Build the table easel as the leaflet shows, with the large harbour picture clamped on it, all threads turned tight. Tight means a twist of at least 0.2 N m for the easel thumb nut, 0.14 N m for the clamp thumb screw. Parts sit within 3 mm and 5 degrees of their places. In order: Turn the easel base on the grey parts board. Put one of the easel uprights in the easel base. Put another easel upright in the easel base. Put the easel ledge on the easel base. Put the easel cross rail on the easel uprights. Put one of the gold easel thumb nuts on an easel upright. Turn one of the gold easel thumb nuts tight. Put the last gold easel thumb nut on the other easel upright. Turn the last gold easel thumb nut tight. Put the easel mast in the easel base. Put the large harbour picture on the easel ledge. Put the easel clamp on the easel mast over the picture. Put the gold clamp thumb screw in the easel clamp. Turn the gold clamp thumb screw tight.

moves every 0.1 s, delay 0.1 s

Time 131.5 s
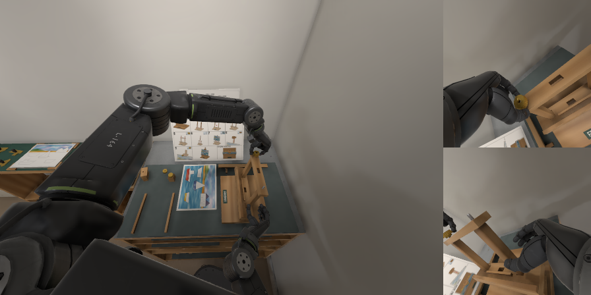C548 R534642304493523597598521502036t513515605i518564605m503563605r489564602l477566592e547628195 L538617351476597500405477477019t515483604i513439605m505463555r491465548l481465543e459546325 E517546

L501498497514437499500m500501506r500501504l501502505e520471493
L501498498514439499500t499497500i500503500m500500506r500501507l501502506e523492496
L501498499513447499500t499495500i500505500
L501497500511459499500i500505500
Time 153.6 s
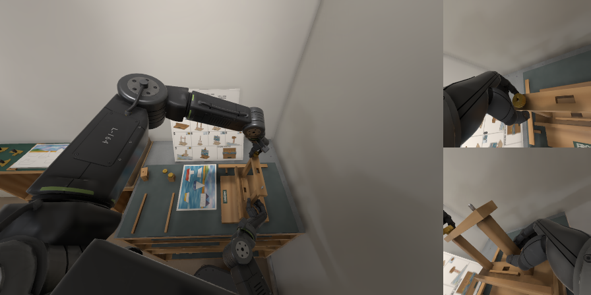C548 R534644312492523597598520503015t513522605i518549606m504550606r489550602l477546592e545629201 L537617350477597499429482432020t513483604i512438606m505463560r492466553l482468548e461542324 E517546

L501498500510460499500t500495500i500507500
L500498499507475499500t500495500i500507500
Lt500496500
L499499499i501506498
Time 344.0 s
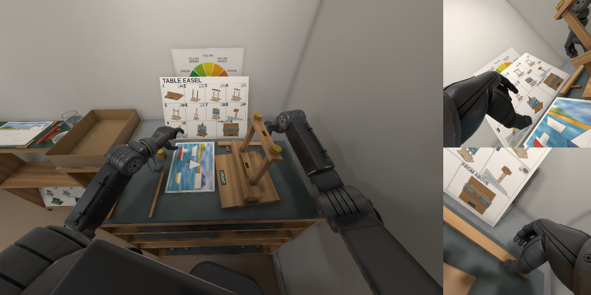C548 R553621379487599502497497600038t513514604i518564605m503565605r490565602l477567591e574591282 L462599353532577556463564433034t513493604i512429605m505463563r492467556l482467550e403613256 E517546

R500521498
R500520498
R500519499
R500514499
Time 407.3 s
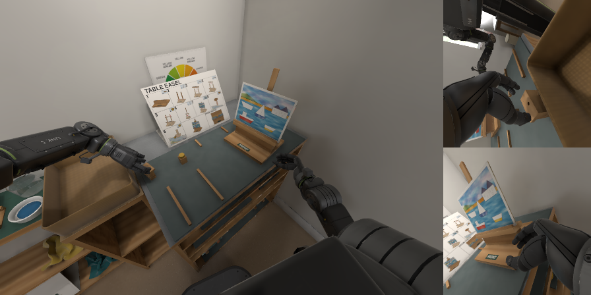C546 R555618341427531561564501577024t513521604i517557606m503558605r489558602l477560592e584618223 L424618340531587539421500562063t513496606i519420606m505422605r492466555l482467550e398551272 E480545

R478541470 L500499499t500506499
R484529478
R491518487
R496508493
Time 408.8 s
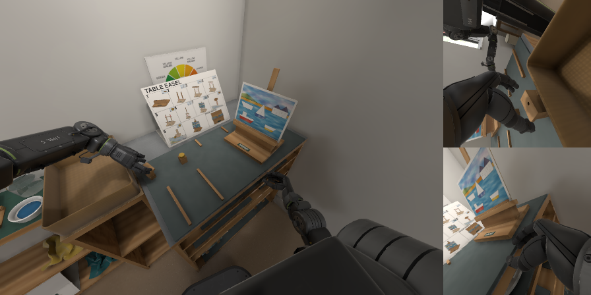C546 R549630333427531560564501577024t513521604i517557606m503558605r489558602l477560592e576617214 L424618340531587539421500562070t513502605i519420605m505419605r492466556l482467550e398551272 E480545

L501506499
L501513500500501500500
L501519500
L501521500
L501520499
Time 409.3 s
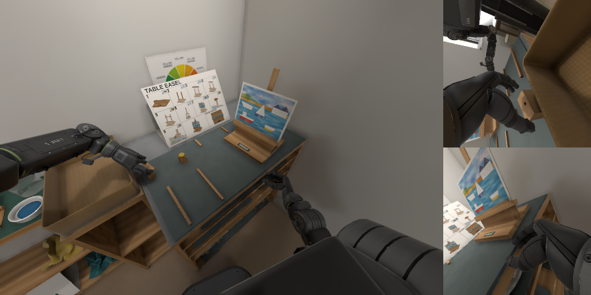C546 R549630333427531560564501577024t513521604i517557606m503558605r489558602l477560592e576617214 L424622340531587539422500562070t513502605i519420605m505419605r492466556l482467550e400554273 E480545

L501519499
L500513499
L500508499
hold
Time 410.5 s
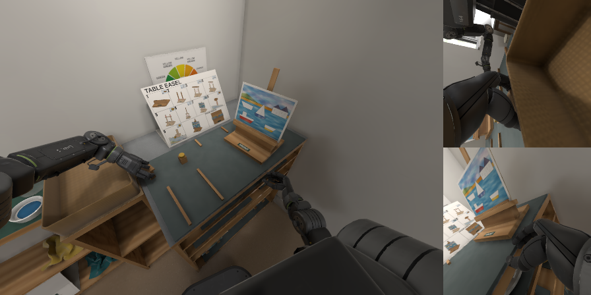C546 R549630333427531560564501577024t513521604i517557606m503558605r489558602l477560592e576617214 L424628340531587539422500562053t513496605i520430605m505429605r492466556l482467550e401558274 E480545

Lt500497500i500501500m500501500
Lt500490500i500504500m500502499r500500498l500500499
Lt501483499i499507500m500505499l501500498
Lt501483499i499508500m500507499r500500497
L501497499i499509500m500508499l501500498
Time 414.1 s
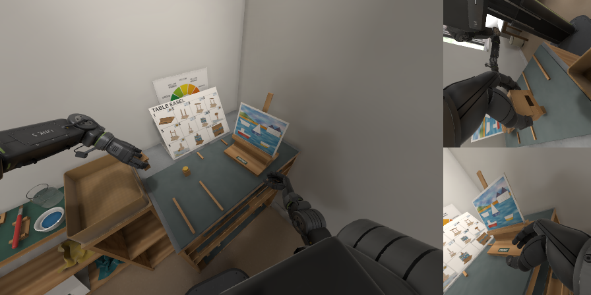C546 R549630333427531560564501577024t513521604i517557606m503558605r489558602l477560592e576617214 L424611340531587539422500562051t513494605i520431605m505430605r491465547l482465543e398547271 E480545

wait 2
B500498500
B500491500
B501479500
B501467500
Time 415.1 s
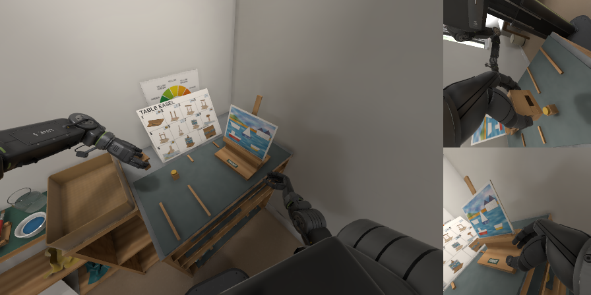C546 R550630333427531560564501577024t513521604i517557606m503558605r489558602l477560592e580617216 L425611341531587539422500562051t513494605i520431605m505430605r491465547l482465543e402547272 E480545

B502433500
B502432500
B502434500
B502439500
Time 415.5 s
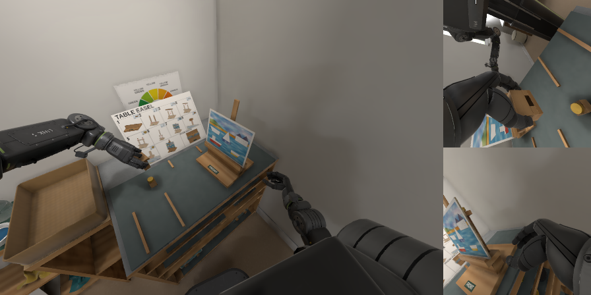C546 R549630333427531560564501577024t513521604i517557606m503558605r489558602l477560592e579617216 L424611340531587539422500562051t513494605i520431605m505430605r491465547l482465543e401547272 E480545

B501446500
B501454500
B501463500
B501475500
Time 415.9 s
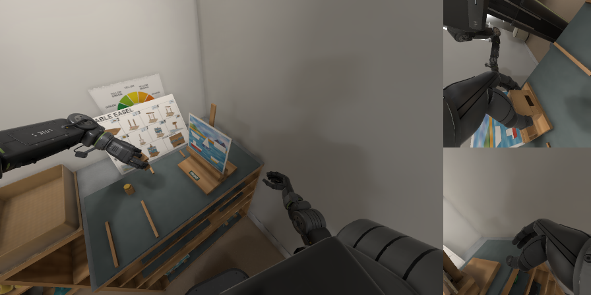C546 R549630333426531560564502577024t513521604i517557606m503558605r489558602l477560592e577617215 L424611340531587539422500562051t513494605i520431605m505430605r491465547l482465543e399547271 E480545

B500487500
hold
hold
hold
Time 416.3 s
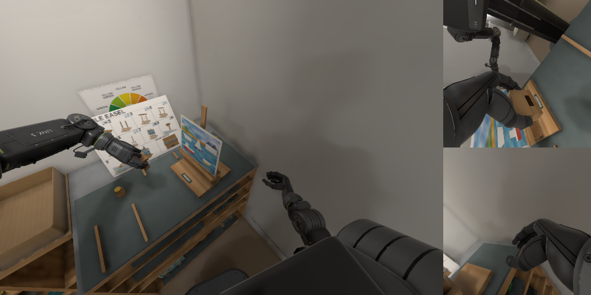C546 R549630333426531560564501577024t513521604i517557606m503558605r489558602l477560592e575617214 L424611340531587539422500562051t513494605i520431605m505430605r491465547l482465543e397547270 E480545

hold
hold
hold
hold
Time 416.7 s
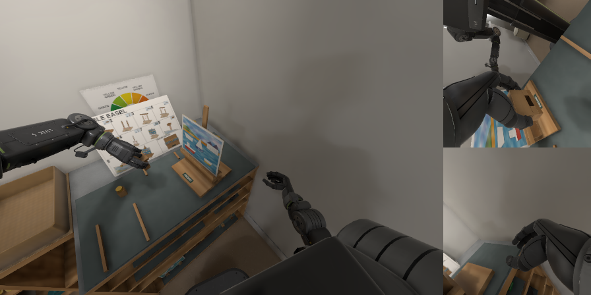C546 R549630333427531560564501577024t513521604i517557606m503558605r489558602l477560592e576617214 L424611340531587539422500562051t513494605i520431605m505430605r491465547l482465543e398547271 E480545

hold
L506494500498496497500
L512489501496491494500
L519483502493485491500
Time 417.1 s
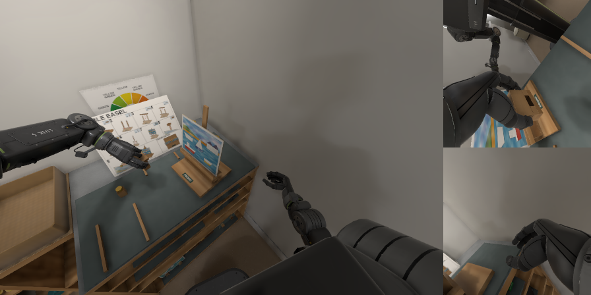C546 R549630333427531560564501577024t513521604i517557606m503558605r489558602l477560592e576617214 L426610341532587538420503560051t513494605i520431605m505430605r491465547l482465543e398547271 E480545

L523479503492482489500
L525477503491480488500
L526476503490479487500
L527476504490479486500
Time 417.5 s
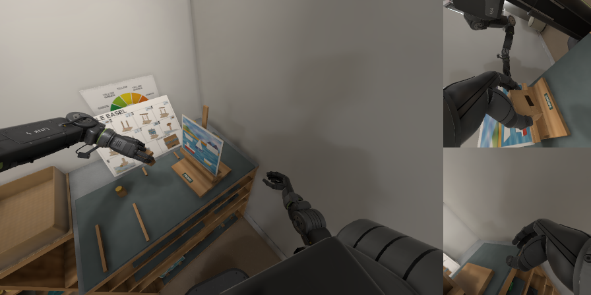C546 R549630333427531560564501577024t513521604i517557606m503558605r489558602l477560592e576617214 L432604342534586537412515544051t513494605i520431605m505430605r491465547l482465543e396544268 E480545

L526476504490479486500
L525476505491479485500
L524477505491479485500t500483499r500499500
L523478506491480485500
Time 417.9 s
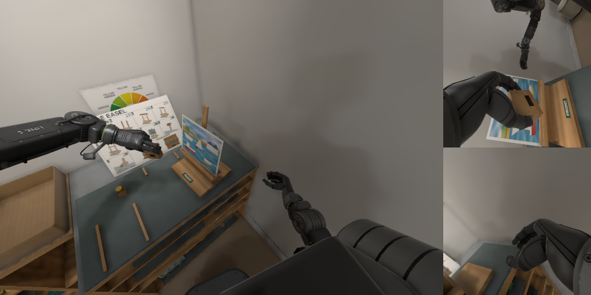C546 R549630333427531560564501577024t513521604i517557606m503558605r489558602l477560592e576617214 L440597343538585536408532521051t513494605i520431605m505430605r491465547l482465543e394543265 E480545

L522478507490480485500
L521479509490481484500
L520480509491481484500
L519481510491481483500
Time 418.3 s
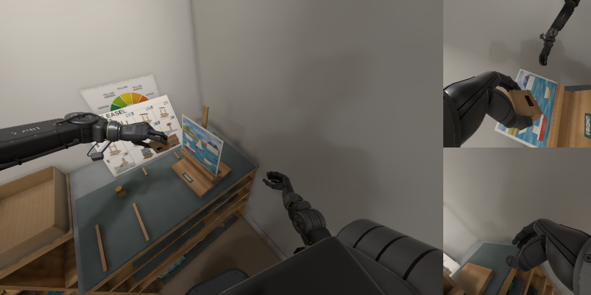C546 R549630333427531560564501577024t513521604i517557606m503558605r489558602l477560592e576617215 L447591346544583536412548497051t513494605i520431605m505430605r491464547l482465543e392542264 E480545

L519481510491481483500e497500496
L518481510491481483500
L517481511491481483500
L517482511491481483500
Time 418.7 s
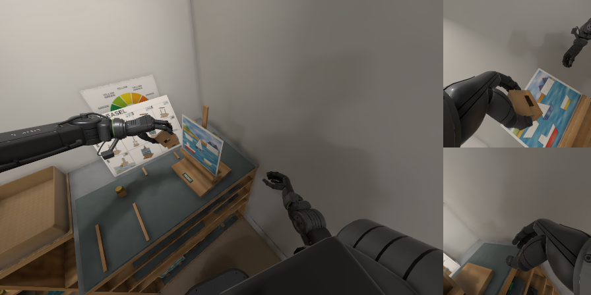C546 R549630333427531560564501577024t513521604i517557606m503558605r489558602l477560592e576617215 L454584350551577537427562472051t512494605i520431605m505430605r491464547l482465543e391542263 E480545

L517482511492481483500
L517482511492481483500
L517482511492481483500
L517482511491481483500
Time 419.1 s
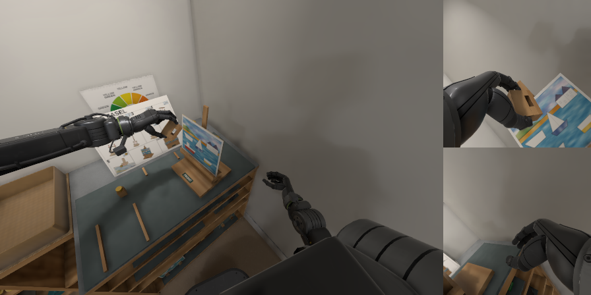C546 R549630333427531560564501577024t513521604i517557606m503558605r489558602l477560592e576617215 L459579353556572541444569455051t512494605i520431605m505430605r491464547l482465543e390545262 E480545

L517482511491481482500
L518482511491482483500
L518482510492482483500
L518482510492482483500t502483499
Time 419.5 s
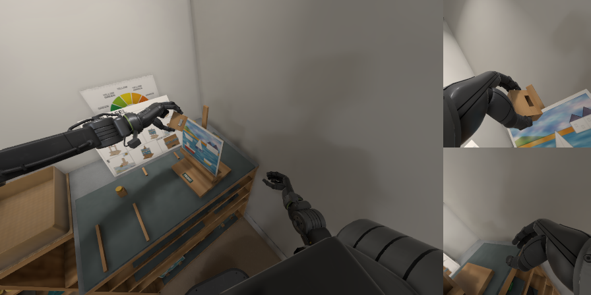C546 R549630333427531560564501577024t513521604i517557606m503558605r489558602l477560592e576617215 L464574358560566545468572438051t512494605i520431605m505430605r491464547l482465543e390553263 E480545

L517482510491481483500
L517482511491481483500
L517482511491481483500
L517482511492481482500
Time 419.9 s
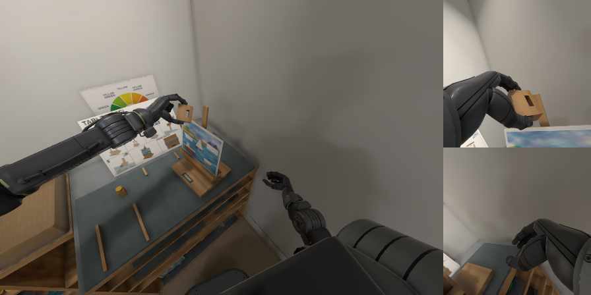C546 R549630333427531560564501577024t513521604i517557606m503558605r489558602l477560592e576617215 L470568361562560551493568427051t513495605i520431605m505431605r491464547l482465543e395569266 E480545

L516482511492480482500
L516482511491480483500
L516483511490480483500e534518522
L517485511489481484500
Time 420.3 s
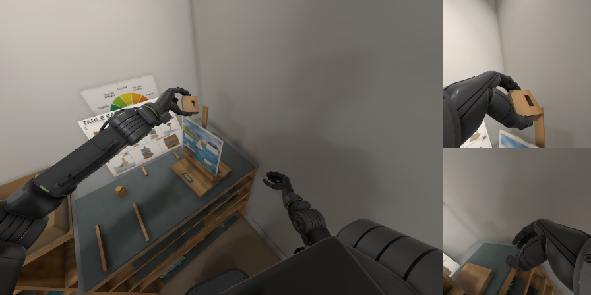C546 R549630333427531560564501577024t513521604i517557606m503558605r489558602l477560592e576617214 L475563365561555557520559422051t513495605i520431605m505431605r491464547l482465543e404578272 E480545

L517487511487482485500
L516489511486482487500
L514491511484483488500
L513494511483484489500
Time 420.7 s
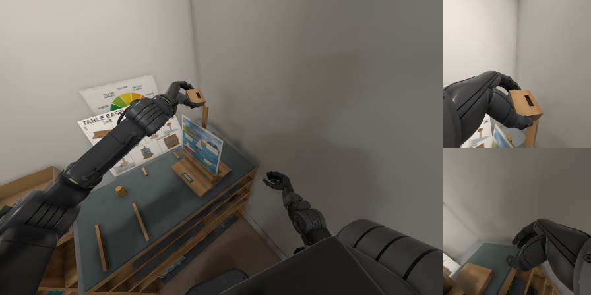C546 R549630333427531560564501577024t513521604i517557606m503558605r489558602l477560592e576617214 L480559369558554561544542421051t513495605i520431605m505431605r491464547l482465543e415578279 E480545

L512496510481485489500e528477521
L511498510480486490500e522467519
L510499510479486490500e518458517
L507500509480487491500e517457515
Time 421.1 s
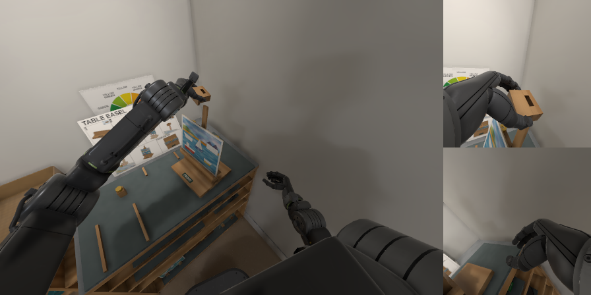C546 R549630333427531560564501577024t513521604i517557606m503558605r489558602l477560592e576617214 L483559373555559558560520423051t513495605i520431605m505431605r491464547l482465543e422570285 E480545

L505502508482488492500e515463511
L503510504487491495500e508473506
L500517500491494497500e501484502
L498515498e498493500
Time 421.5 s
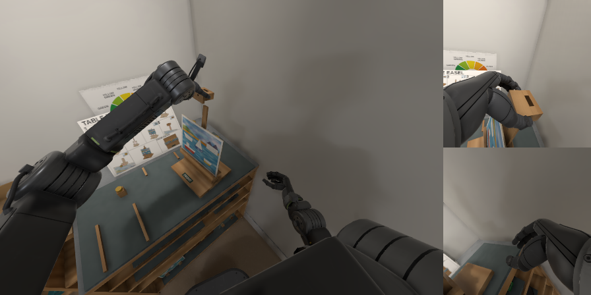C546 R549630333427531560564501577024t513521604i517557606m503558605r489558602l477560592e576617214 L485561375554565554570501429051t513495605i520431605m505431605r491464547l482465543e426561288 E480545

Le497498499
L498503498
hold
hold
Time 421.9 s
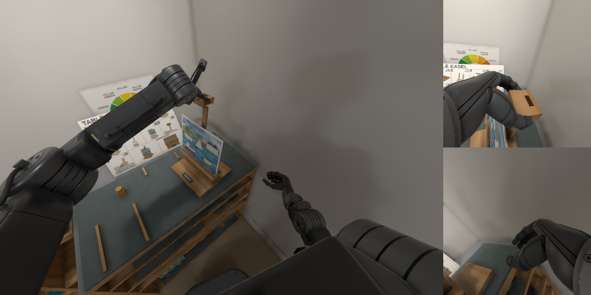C546 R549630333427531560564501577024t513521604i517557606m503558605r489558602l477560592e576617214 L485564375553567553571498430051t513495605i520431605m505431605r491464547l482465543e425560287 E480545

hold
L500504500e500499500
L500508501500501500500e499498500
L500510501e497497499
L500510500500501500500e496495499
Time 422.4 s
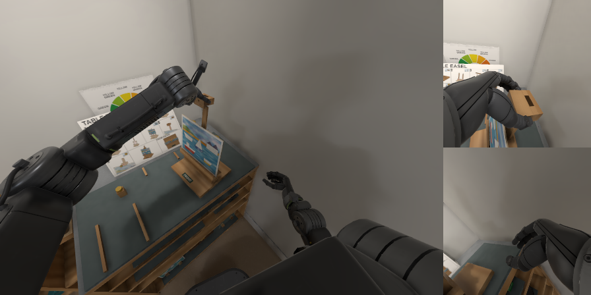C546 R549630333427531560564501577024t513521604i517557606m503558605r489558602l477560592e576617214 L485566376553567552571499430051t513495605i520431605m505431605r491464547l482465543e425560287 E480545

L499509499e496494499
L499508498e496494499
L498507497e496495499
L498508497e496495499
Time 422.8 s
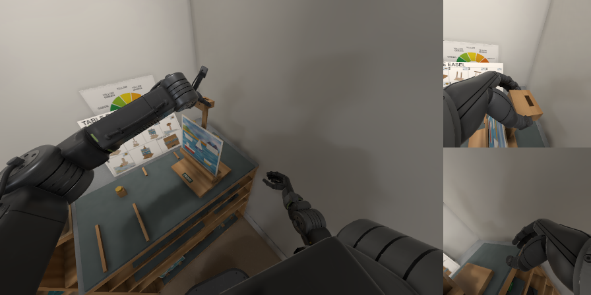C546 R549630333427531560564501577024t513521604i517557606m503558605r489558602l477560592e576617214 L485569376553567552571499429051t513495605i520431605m505431605r491464547l482465543e423558287 E480545

L497512496e495502498
L496519495e495508498
L495526494e494514497
L494530493
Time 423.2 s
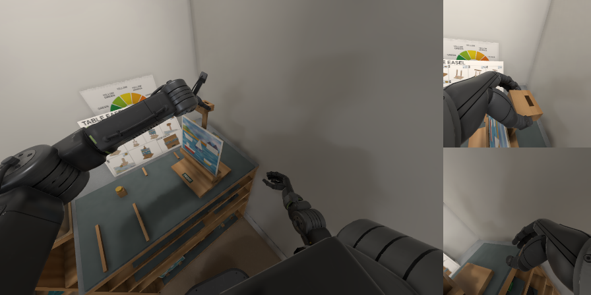C546 R549630333427531560564501577024t513521604i517557606m503558605r489558602l477560592e576617214 L484573375553567552571499429051t513495605i520431605m505431605r491464547l482465543e421560286 E480545

L494532493
L494531493
L495526494
L497520495
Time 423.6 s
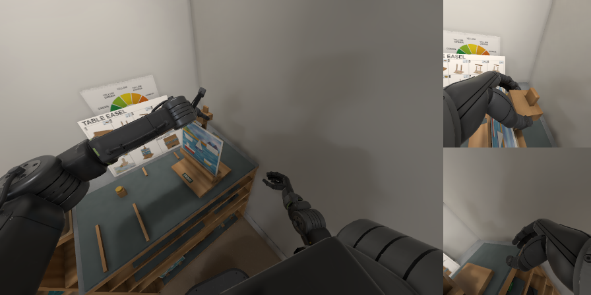C546 R549630333427531560564501577024t513521604i517557606m503558605r489558602l477560592e576617214 L482583374553567552571499429051t513495605i520431605m505431605r491464547l482465543e419566284 E480545

L498515496
L498511497
L498507497
hold
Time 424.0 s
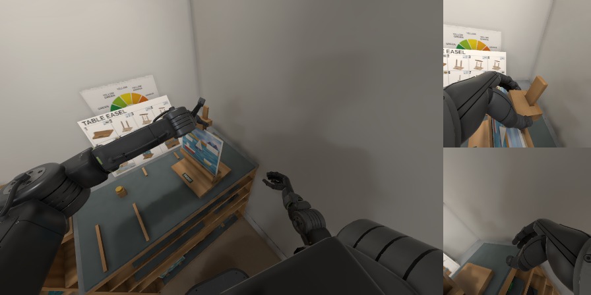C546 R549630333427531560564501577024t513521604i517557606m503558605r489558602l477560592e576617214 L482588373553567552571499429051t513495605i520431605m505431605r491464547l482465543e418568284 E480545

L499501498
hold
hold
Lt501491500i499504500m500503500
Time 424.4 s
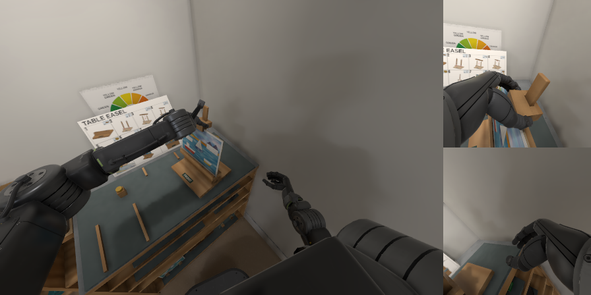C546 R549630333427531560564501577024t513521604i517557606m503558605r489558602l477560592e576617214 L482589373553567552571499429051t513495605i520431605m505430605r491464547l482465543e418569284 E480545

Lt499500500i499500500m500501500
Lt500501500i500499500m500499500
Lt500501500i500498500m500498500
Lt500502500i500498500m500498500
Lt500502500i500497500m500497500
Lt500508500i500490500m500491500r500500501l500502502
Lt500506500m500491500r500502505l500501502
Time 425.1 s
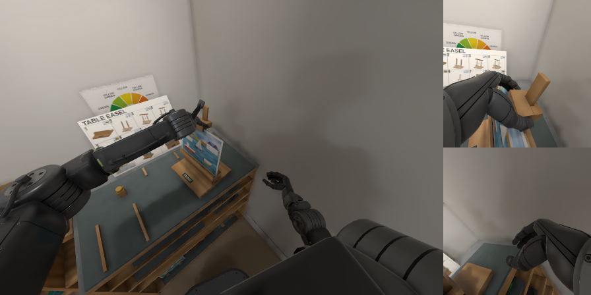C546 R549630333427531560564501577024t513521604i517557606m503558605r489558602l477560592e576617214 L482589373553567552571499429062t513500605i520425606m506425606r491464547l482465543e418569284 E480545

Lr500501504l500502504
Ll500500503
Lr500500502
Ll501500501
L496495495r500500502l501500501
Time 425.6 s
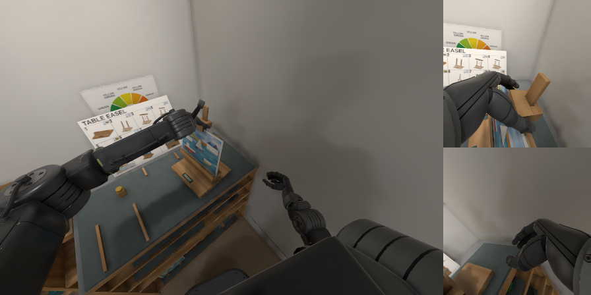C546 R549630333427531560564501577024t513521604i517557606m503558605r489558602l477560592e576617214 L482589373553567552571499429072t513504605i520419605m506419605r491466552l481466547e418569284 E480545

L490487489r500500502l500500501
L484480484l500500501e480487492
L482477482l500500501e479487491
L484480484r500500501
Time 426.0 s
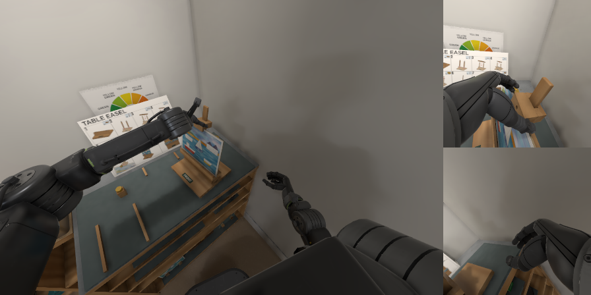C546 R549630333427531560564501577024t513521604i517557606m503558605r489558602l477560592e576617214 L478585369553567552571499429072t513504605i520419605m506419605r491466554l482466549e414566282 E480545

L490487489
hold
hold
hold
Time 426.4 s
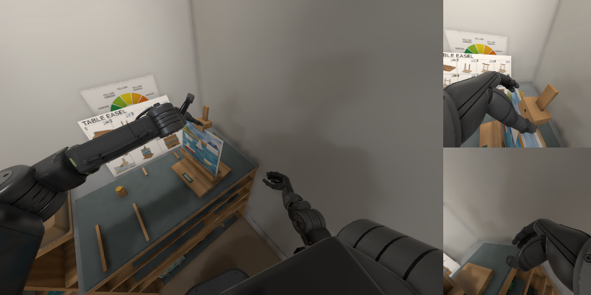C546 R549630333427531560564501577024t513521604i517557606m503558605r489558602l477560592e576617215 L476582367553567552571499429072t513504605i520419605m506419605r492466555l482466549e411565280 E480545

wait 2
Li499498500m499505499
Lt500502500i497496500m498520494
Lt499505499i494494499m499539477
Lt500506499i494495499m500537464
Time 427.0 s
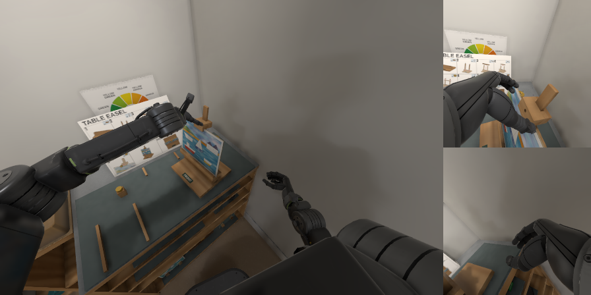C546 R549630333427531560564501577024t513521604i517557606m503558605r489558602l477560592e576617214 L476582367553567552571499429068t513505605i518415605m504433602r492466555l482466549e411565280 E480545

Lm502522468
hold
Lm500502494
Lm500500495
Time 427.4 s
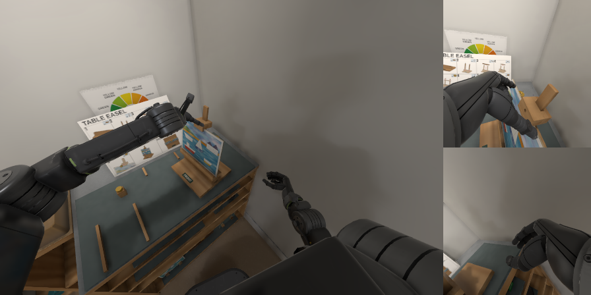C546 R549630333427531560564501577024t513521604i517557606m503558605r489558602l477560592e576617214 L476582367553567552571499429059t513510603i513413604m505463566r492466555l482466549e411565280 E480545

L498500498500501501500t500498501i500503501l501501501
L487507494498502503500t500493501i500508501
L474515489496504506500t500489501i500512501
L460524484494506510500t500489501i500511500
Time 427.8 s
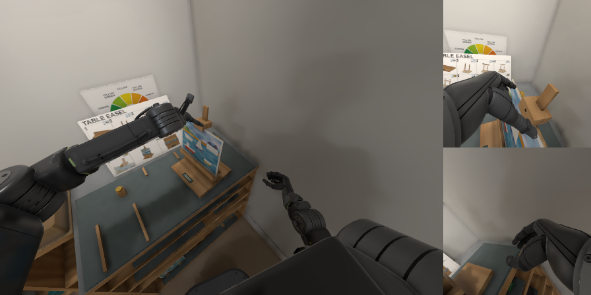C546 R549630333427531560564501577024t513521604i517557606m503558605r489558602l477560592e576617214 L474583366553568551570499428053t513507604i513419606m505463562r492466555l482467550e408565279 E480545

L450529480493507512500i500510499e465500473
L444533478492508513500t500495499i500509500e464499470
L442534477492508514500t499496498i499504500e464498467
L442535477491509514500t499493499i499504500e467498467
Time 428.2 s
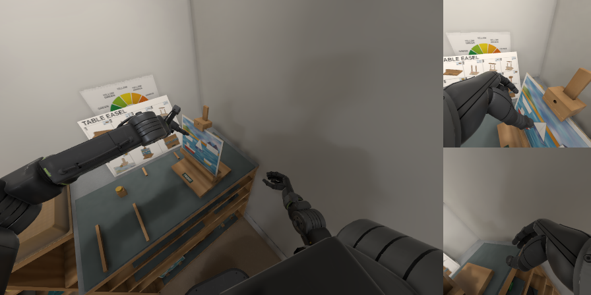C546 R549630333427531560564501577024t513521604i517557606m503558605r489558602l477560592e576617214 L459592361547578542564502423035t513496605i513432605m505463562r492466555l482467550e398565270 E480545

L442535477491509514500t500501500i500502500
L442535477491509514500t501496500i501508499m500500499l500500499
L442536477491508514500t500498500i500501500m501500500l500500501
L442536477491508514500t500496500l500500501
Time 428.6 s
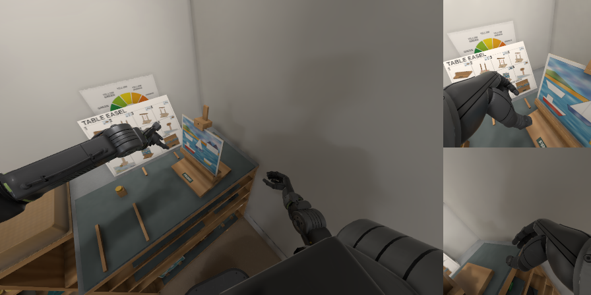C546 R549629333427531560564501577024t513521604i517557606m503558605r489558602l477560592e576617215 L441603354538587530556504417029t513492605i513437605m505463562r492466555l482467550e389565260 E480545

L442536477491508514500t500499500i500498500m500500501l500500501e482498472
L442536477491509514500t500497500i500499500e484498473
L443536476491509514500i500499500e486497475
L443536476492509515500e488499477
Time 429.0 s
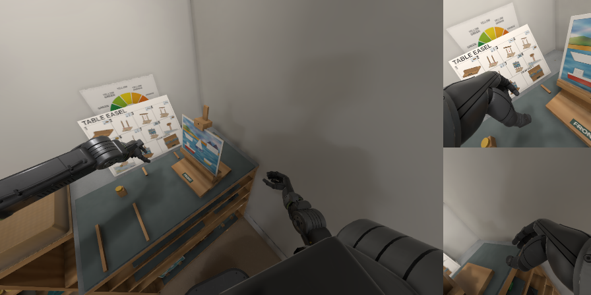C546 R549630333427531560564501577024t513521604i517557606m503558605r489558602l477560592e576617215 L422615347527595519548504412027t513489605i513435605m505463562r492466555l482467551e383565251 E480545

L442536476492508515500
L442536477492508515500
L443536477491508514500
L448535479492508513500
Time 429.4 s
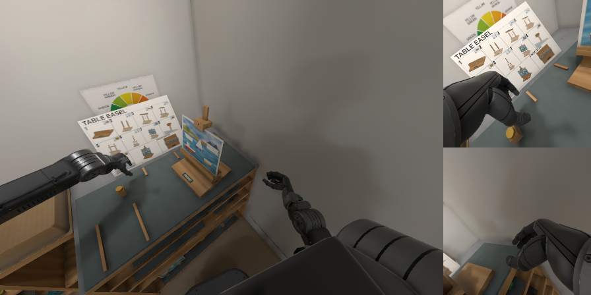C546 R549630333427531560564501577024t513521604i517557606m503558605r489558602l477560592e576617215 L404627340513599509539503408026t513488605i513434605m505463563r492466555l482467551e380566245 E480545

L454533481493507512500
L467532486495505509500
L479530490
L490522494
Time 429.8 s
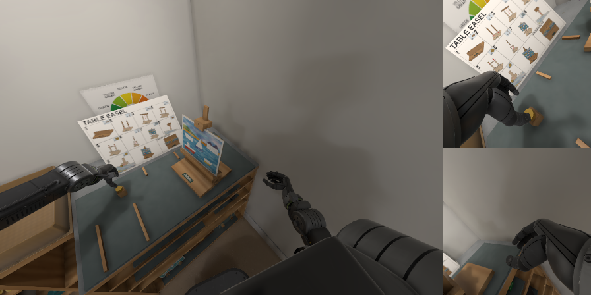C546 R549630333427531560564501577024t513521604i517557606m503558605r489558602l477560592e576617215 L390637334501600501532500405026t513488605i513434605m505463563r492466555l482467551e380568243 E480545

hold
L499504499500500501500
hold
hold
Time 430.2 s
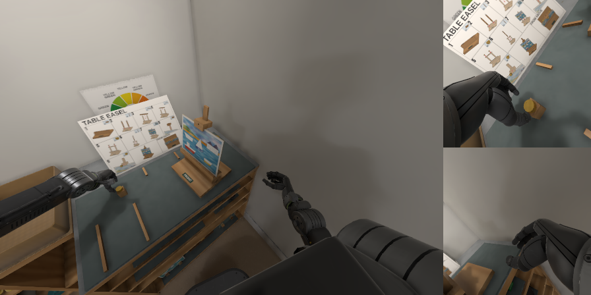C546 R549630333427531560564501577024t513521604i517557606m503558605r489558602l477560592e576617215 L388642333500600500531500405026t513488605i513434605m505463563r492466555l482467551e380569243 E480545

hold
hold
hold
L502499500
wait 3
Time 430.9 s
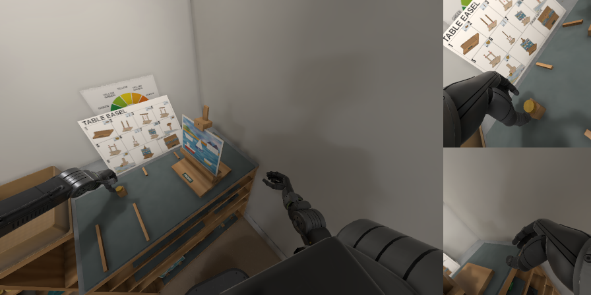C546 R549630333427531560564501577024t513521604i517557606m503558605r489558602l477560592e576617215 L388642333500600500531500405026t513488605i513434605m505463563r492466555l482467551e380569243 E480545

hold
L501504499e501499503
L502510499
L502514499
L502516499
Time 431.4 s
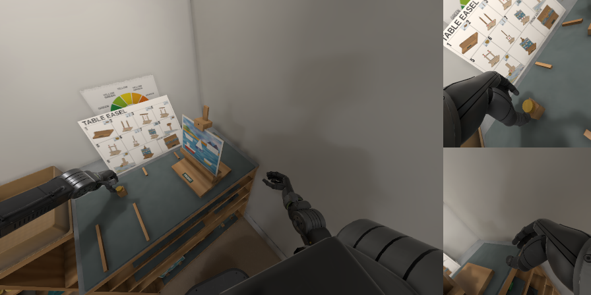C546 R549630333427531560564501577024t513521604i517557606m503558605r489558602l477560592e576617215 L388644333500600500531500405026t513488605i513434605m505463563r492466555l482467551e381570244 E480545

L501515499
L500515499
hold
L500506499
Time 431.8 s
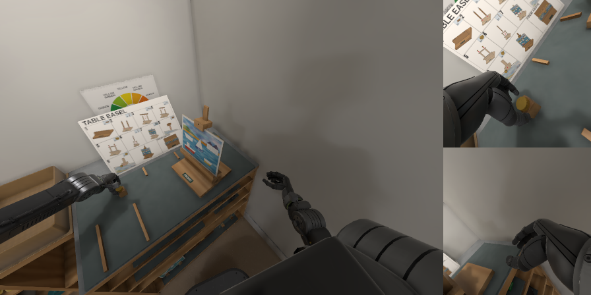C546 R549630333427531560564501577024t513521604i517557606m503558605r489558602l477560592e576617215 L388649333500600500531500405026t513488605i513434605m505463563r492466555l482467551e382572245 E480545

L501502499
Lt500497500i500503500
Lt500495500i500505500
Li500505500
